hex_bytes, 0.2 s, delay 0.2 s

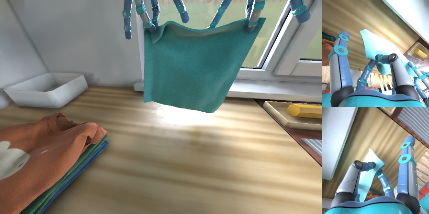R 190 1 299, 18 98 -3, -38 4 -92, 0, tips 0 -7 120, 81 0 120, 0 4 119, -83 0 119. L -18 2 330, 23 97 -3, 38 -6 92, 1, tips 0 9 121, 75 0 122, 0 -6 119, -75 0 122. Base. Head 0 35. Camera 268, 0 58 82, 100 0 0

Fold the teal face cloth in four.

800800800800800800FFF800800800800800800800800800800800800800800800800800800FFF800800800800800800800800800800800800800800800800800
